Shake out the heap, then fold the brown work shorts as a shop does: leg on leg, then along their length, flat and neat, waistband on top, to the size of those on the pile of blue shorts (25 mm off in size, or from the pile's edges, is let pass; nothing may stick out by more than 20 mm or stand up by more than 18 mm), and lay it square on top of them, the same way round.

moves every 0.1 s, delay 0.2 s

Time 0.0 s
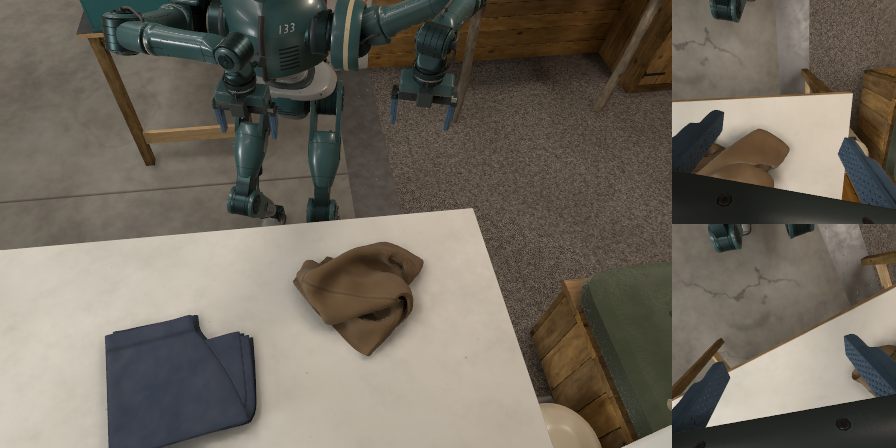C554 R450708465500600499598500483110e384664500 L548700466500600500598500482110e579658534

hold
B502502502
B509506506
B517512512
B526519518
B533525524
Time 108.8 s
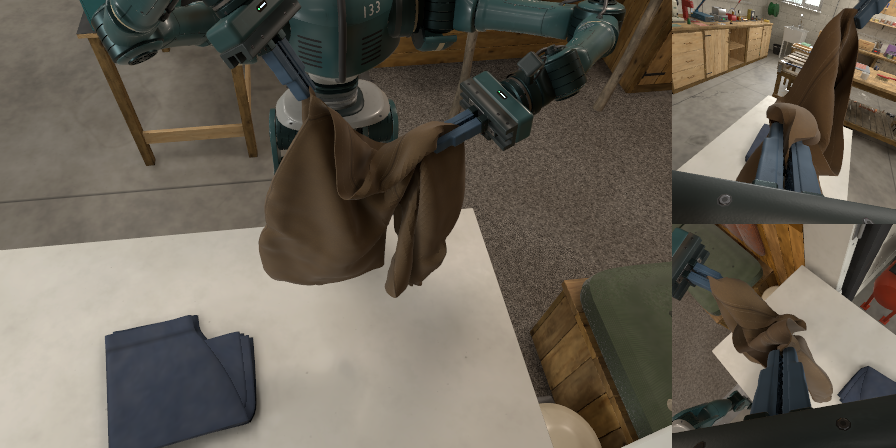C554 R492606379556577470453500412002e419616429 L534632381412521457457500590004e623640465

R516487500492501493500 L490528499499504502500
R515488499492501494500 L490526500499504502500
R509493500495501496500 L494516500
R503497500498500498500
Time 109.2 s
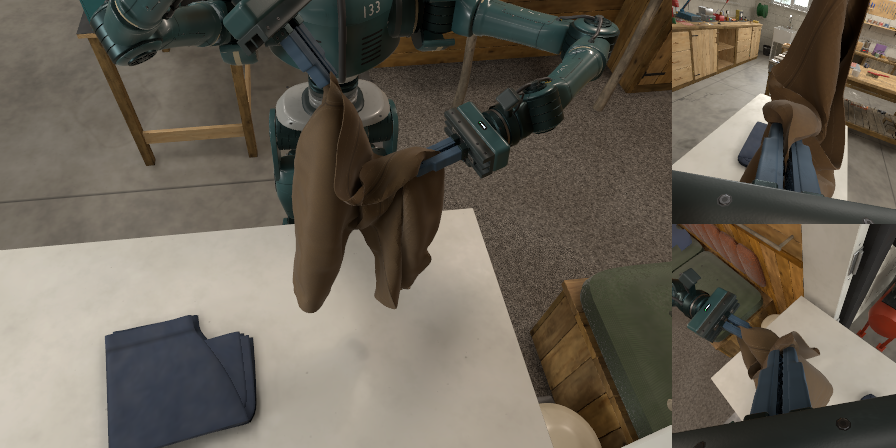C554 R499601379562568461451496413002e419616429 L530643381409519462461500592004e622646462

hold
hold
L500500500
hold
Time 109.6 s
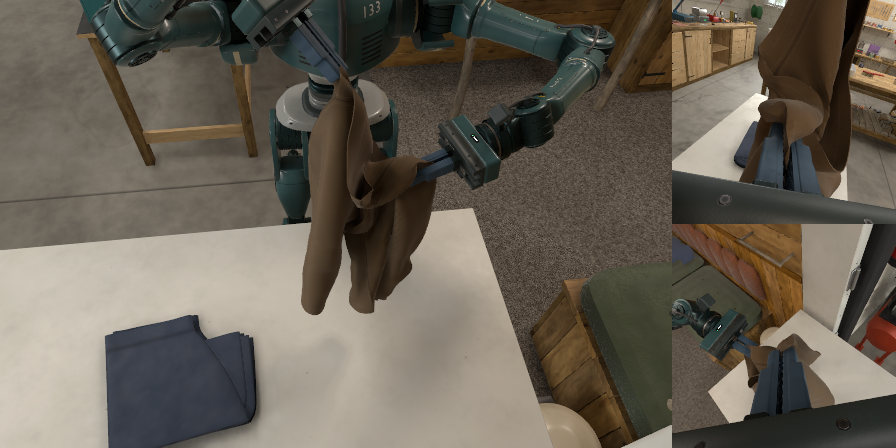C554 R501600378564564458450494414002e419616428 L528647381409517463463500593004e621649461

hold
hold
R500499501 L500500500500500500540
L500500500500500500540
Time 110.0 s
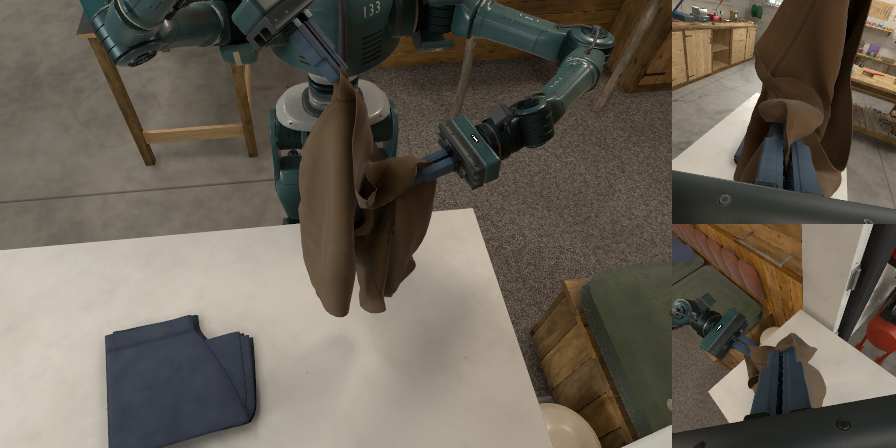C554 R501600378564564458450494414002e419616428 L528647381409517463463500593004e621649461

L500500500500500500540
L500500500500500500540
L500500500500500500534
hold
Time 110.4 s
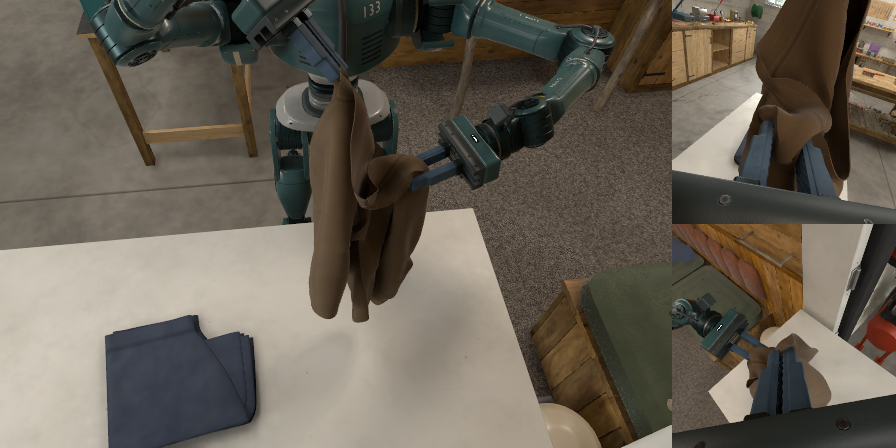C554 R501600379564564458450494414002e419616428 L528647381409518463463500593026e621649461

hold
hold
hold
hold
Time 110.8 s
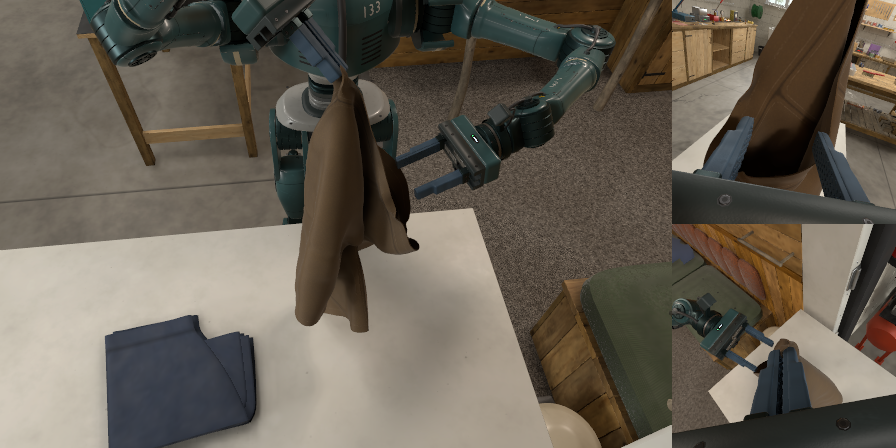C554 R501600379564564458450494414002e419616428 L528647381409518463463500593060e621649461

hold
hold
hold
hold
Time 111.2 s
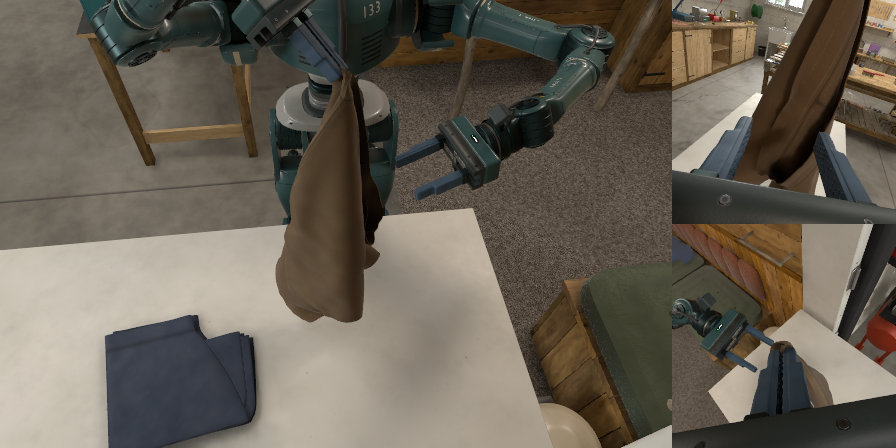C554 R501600379564564458450494414002e419616428 L528647381409518463463500593060e621649461

L516500507500500500504
L533501513500500500507
L537502515
L533502514500500500503
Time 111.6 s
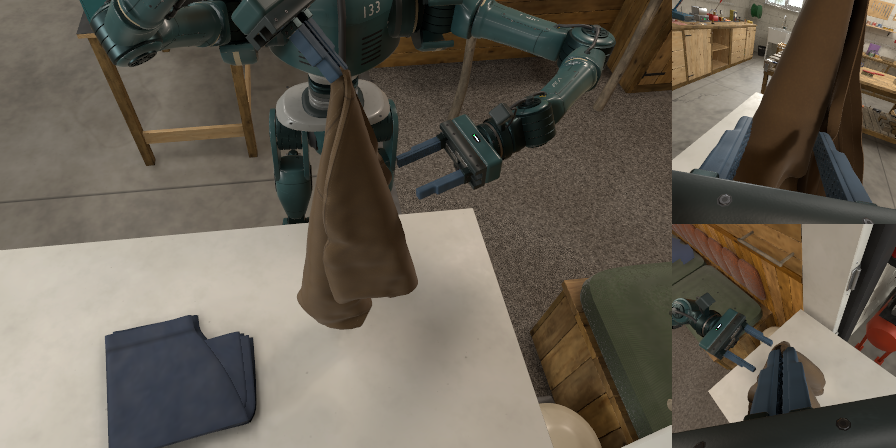C554 R501600378564564458450494414002e419616428 L531648382409518463463500593063e623650463

L526504513
L522506512
L519511511501500499500
L516517511501499497500
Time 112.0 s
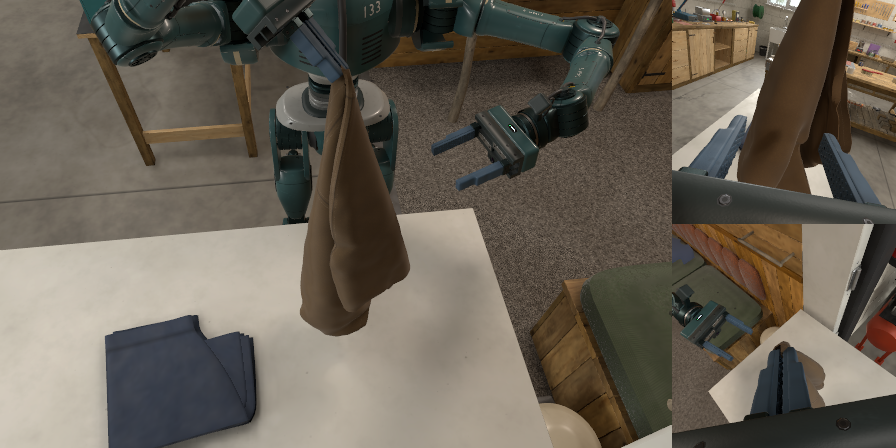C554 R501600379564564458450494414002e419616428 L545649388409518463463500593070e629652474

L513527511501498496500e507501519
L511535511502498497500e505503517
L508541510502498497500
L506543509502498497500
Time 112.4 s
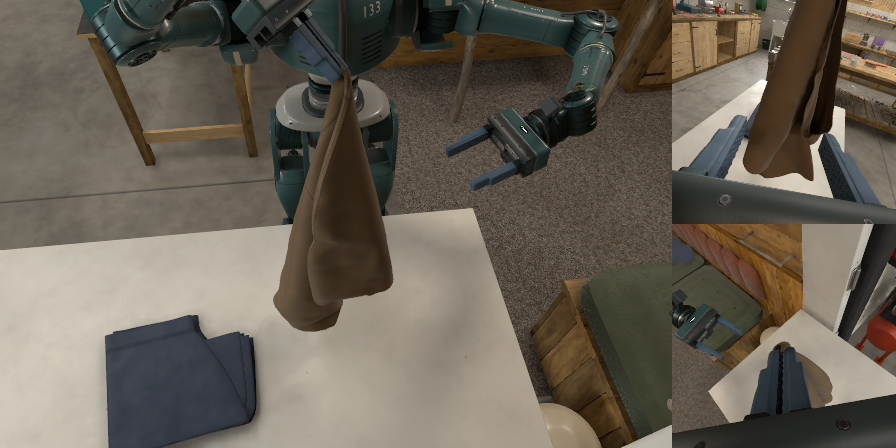C554 R501600379564564458450494414002e419616428 L553657393410522462461500592070e632653482

L503527506501499498500
hold
L500500500
L500500500
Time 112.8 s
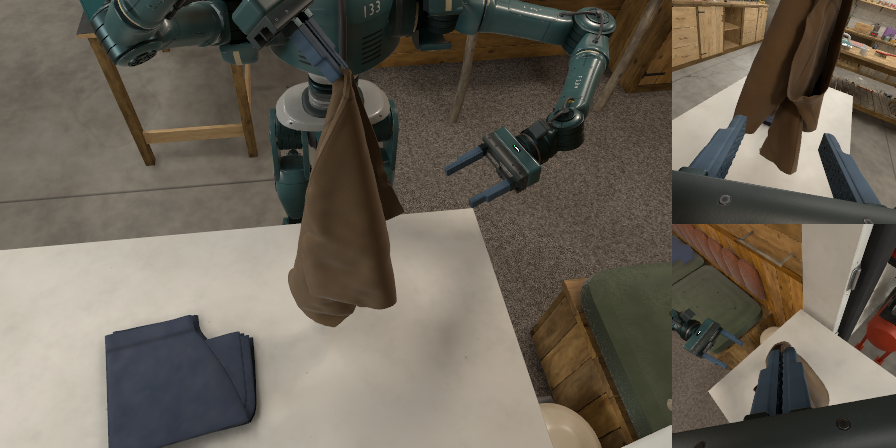C554 R501600379564564458450494414002e419616428 L556673396412526460458500591070e633656487

hold
hold
hold
hold
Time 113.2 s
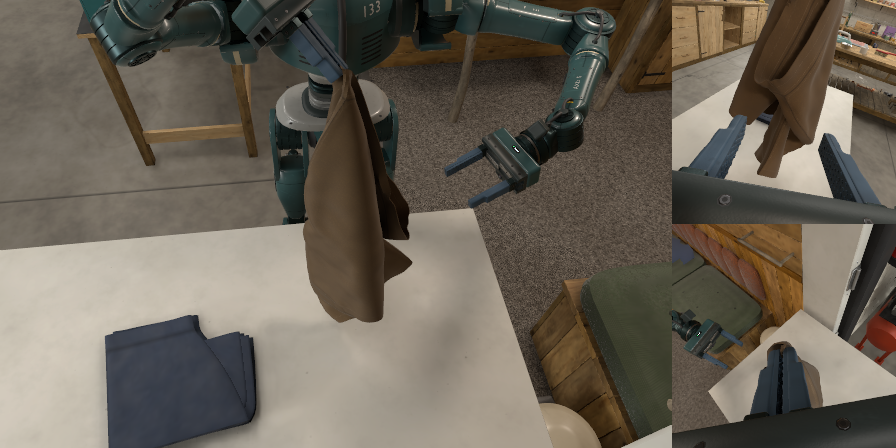C554 R501600379564564458450494414002e419616428 L556673396412526460459500591070e633656487

hold
hold
hold
hold
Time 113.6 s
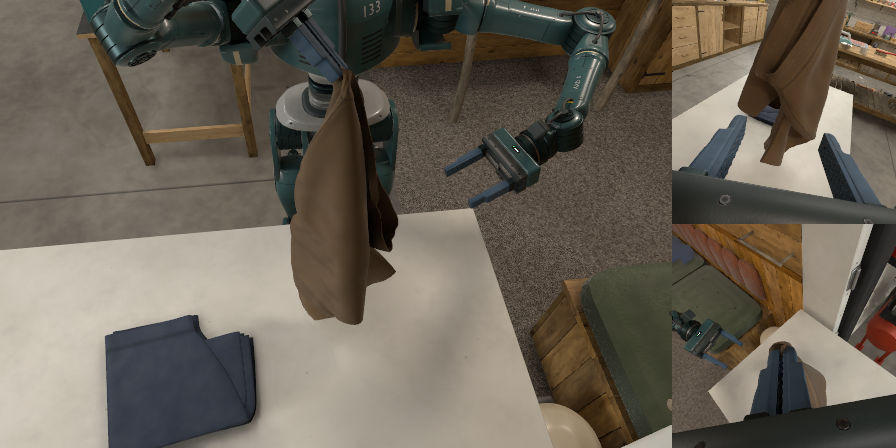C554 R501600379564564458450494414002e419616428 L555673396412526460459500591070e633656487

hold
hold
hold
hold
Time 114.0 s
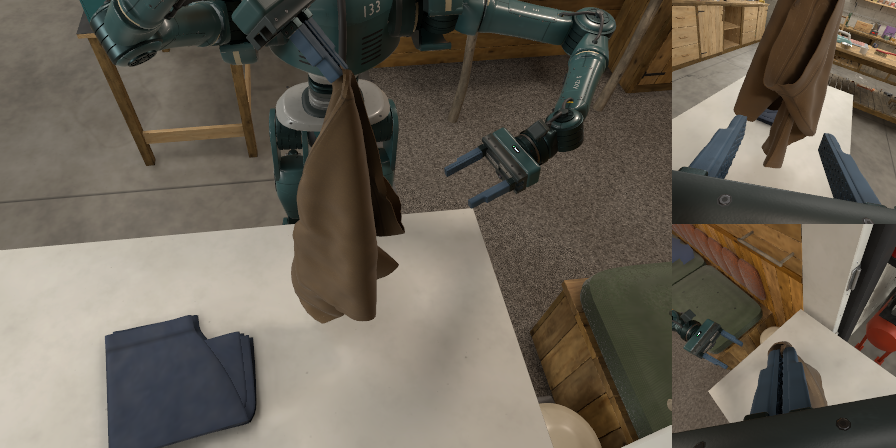C554 R501600379564564458450494414002e419616428 L555673396412526460459500591070e633656487

hold
hold
hold
hold
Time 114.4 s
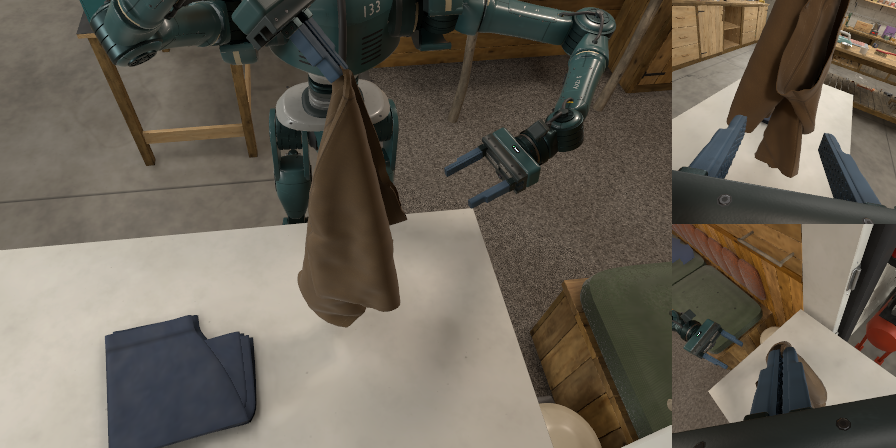C554 R501600379564564458450494414002e419616428 L555673396412526460459500591070e633656487

hold
hold
hold
hold
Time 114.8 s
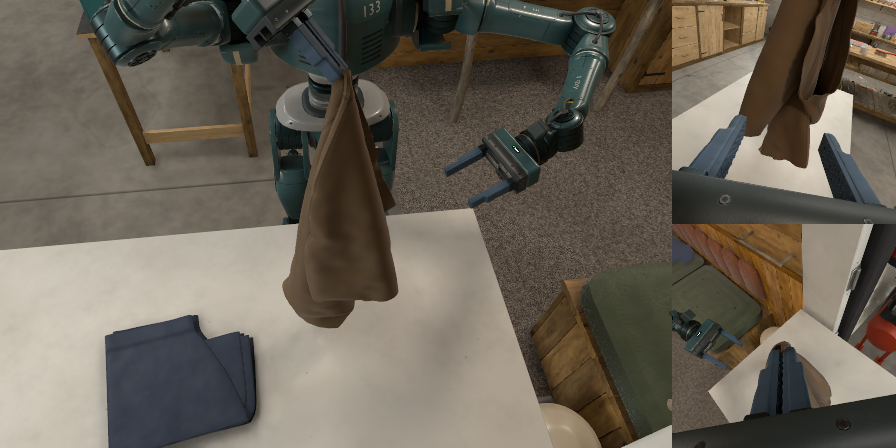C554 R501600379564564458450494414002e419616428 L555673396412526460459500591070e633656487

hold
hold
hold
hold
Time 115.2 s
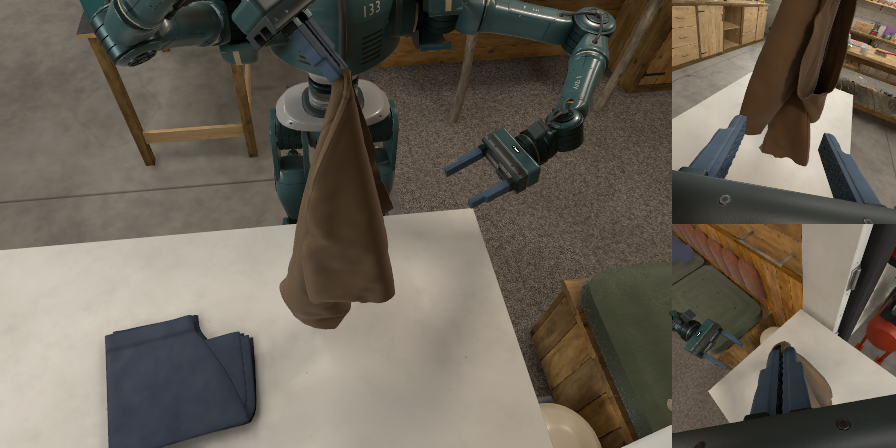C554 R501600379564564458450494414002e419616428 L555673396412526460459500591070e633656487

hold
hold
hold
hold
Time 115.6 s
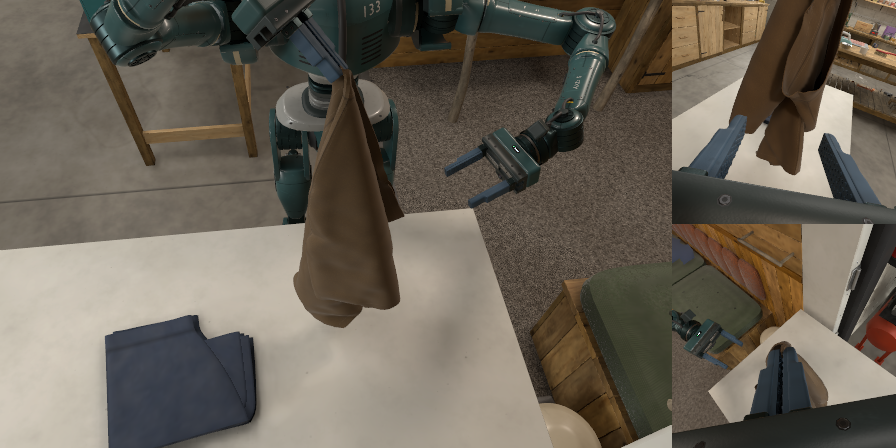C554 R501600379564564458450494414002e419616428 L555673396412526460459500591070e633656487

hold
hold
hold
hold
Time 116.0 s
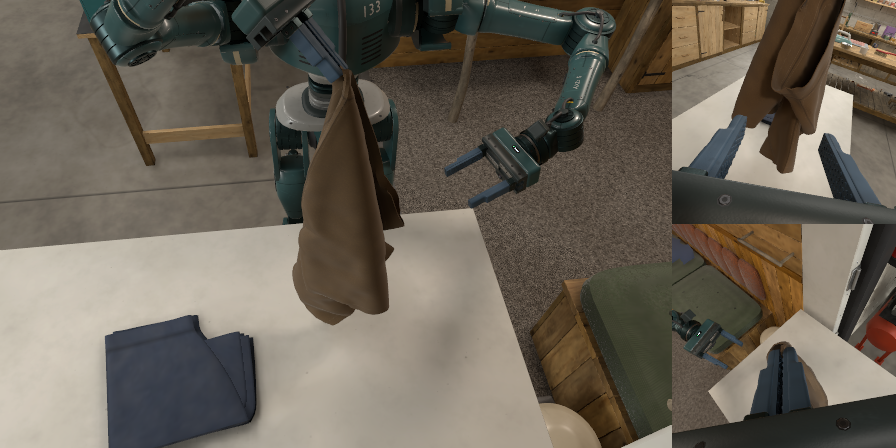C554 R501600379564564458450494414002e419616428 L555673396412526460459500591070e633656487

hold
hold
hold
hold
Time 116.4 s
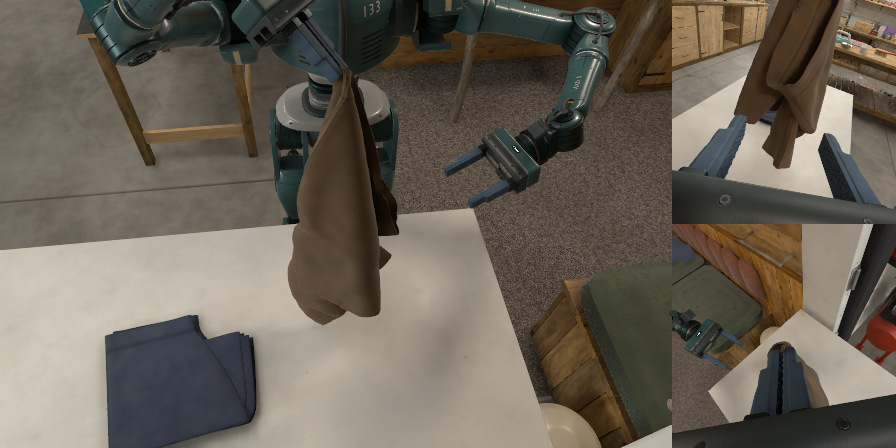C554 R501600379564564458450494414002e419616428 L555673396412526460459500591070e633656487

hold
hold
hold
hold
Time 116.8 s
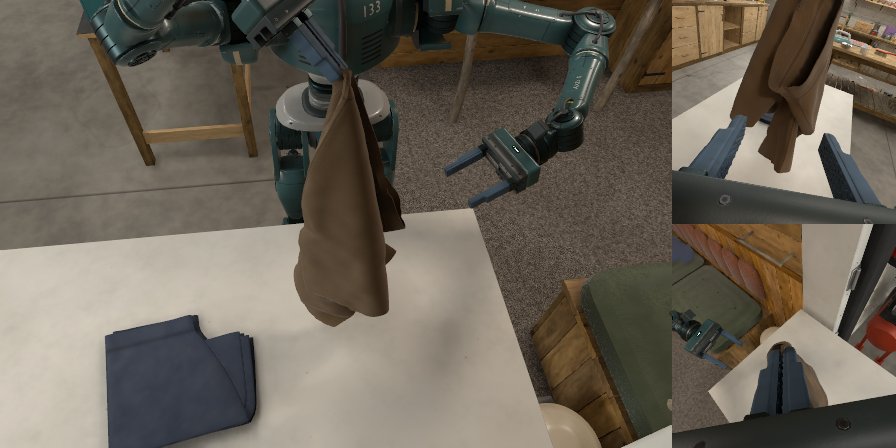C554 R501600379564564458450494414002e419616428 L555673396412526460459500591070e633656487

hold
hold
hold
hold
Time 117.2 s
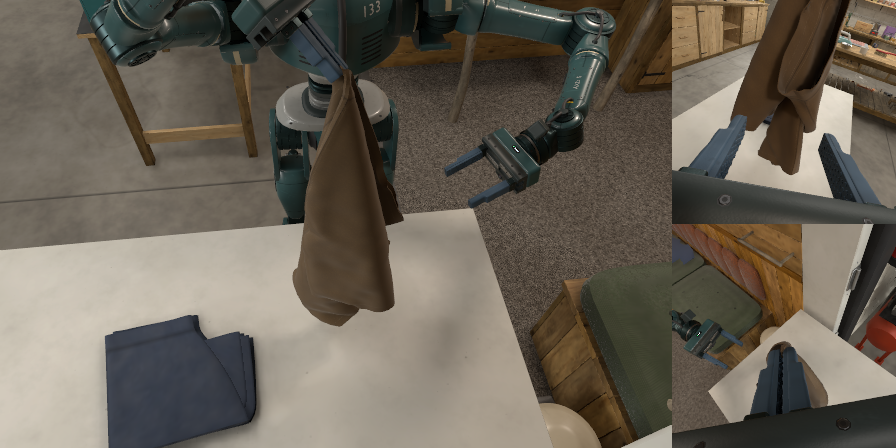C554 R501600379564564458450494414002e419616428 L555673396412526460459500591070e633656487

hold
hold
hold
hold
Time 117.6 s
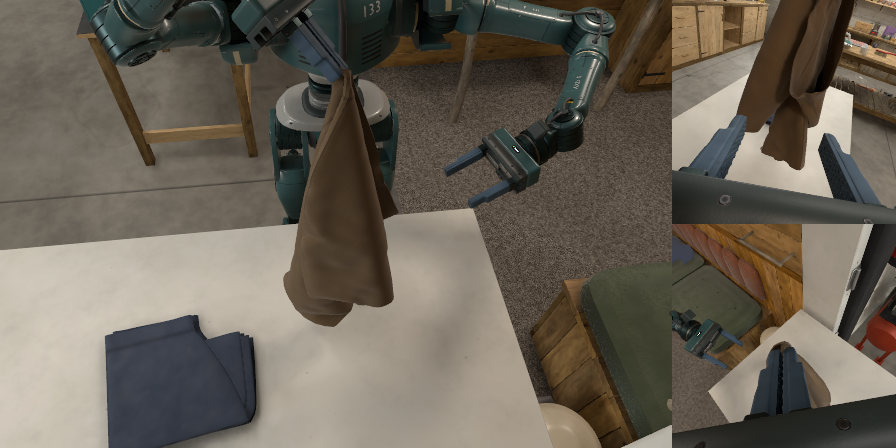C554 R501600379564564458450494414002e419616428 L555673396412526460459500591070e633656487

hold
hold
hold
hold
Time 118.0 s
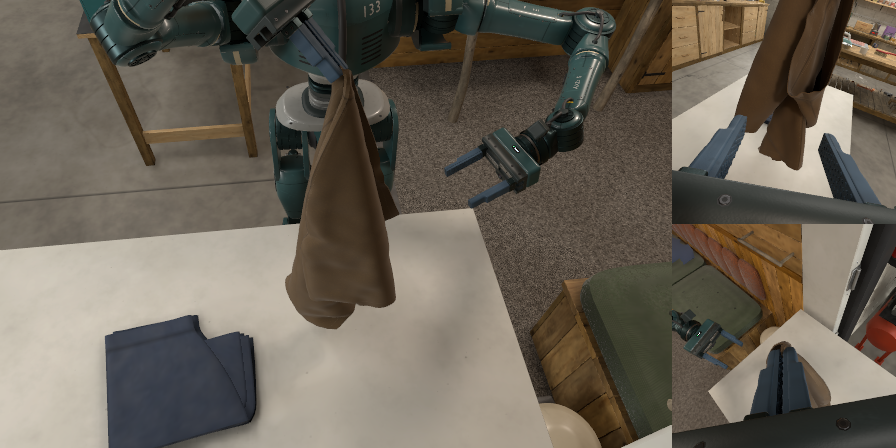C554 R501600379564564458450494414002e419616428 L555673396412526460459500591070e633656487

hold
hold
hold
hold
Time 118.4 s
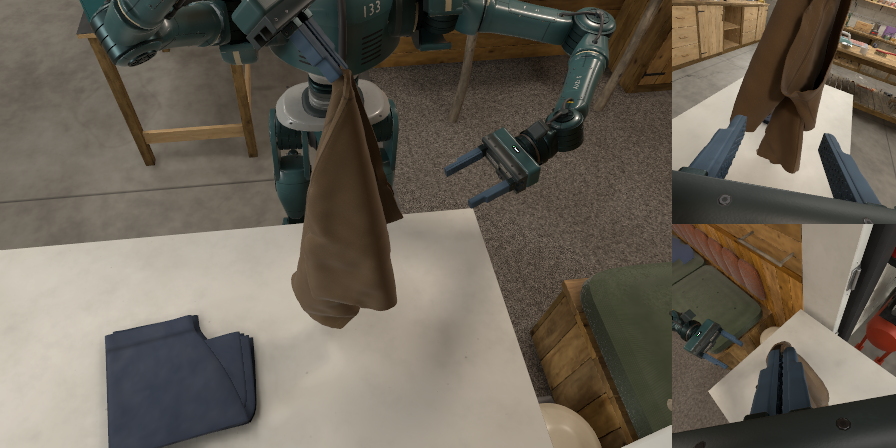C554 R501600379564564458450494414002e419616428 L555673396412526460459500591070e633656487

hold
hold
hold
hold
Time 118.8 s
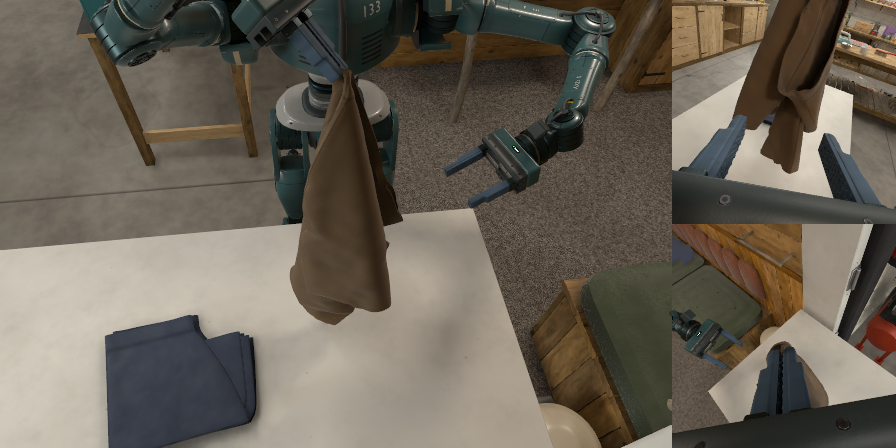C554 R501600379564564458450494414002e419616428 L555673396412526460459500591070e633656487

hold
hold
hold
hold
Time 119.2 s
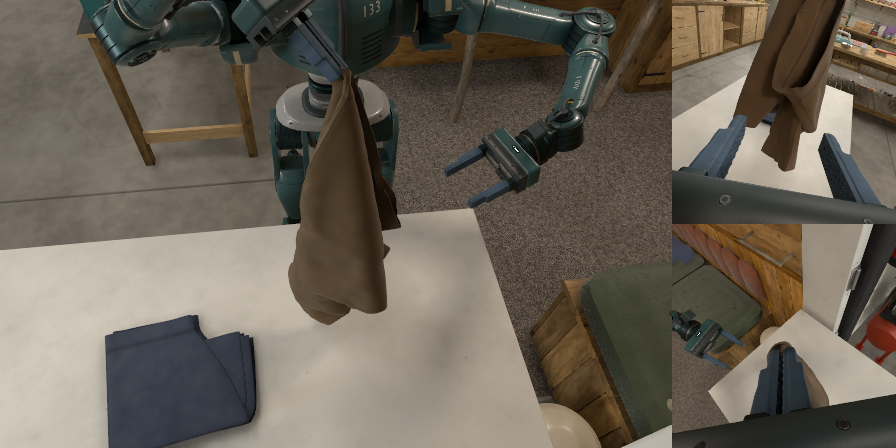C554 R501600379564564458450494414002e419616428 L555673396412526460459500591070e633656487

hold
hold
hold
hold
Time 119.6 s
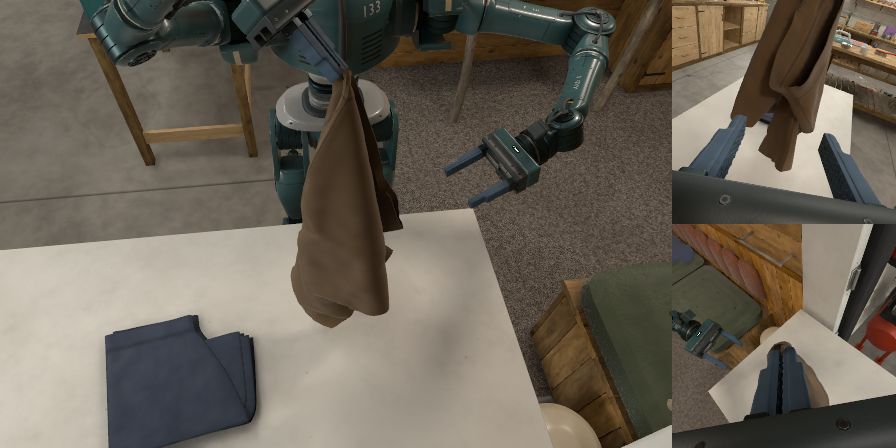C554 R501600379564564458450494414002e419616428 L555673396412526460459500591070e633656487

hold
hold
hold
hold
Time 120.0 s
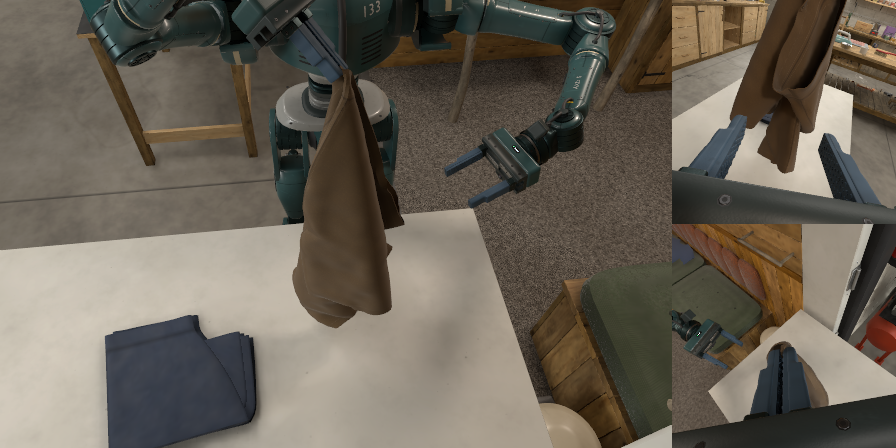C554 R501600379564564458450494414002e419616428 L555673396412526460459500591070e633656487

hold
hold
hold
hold
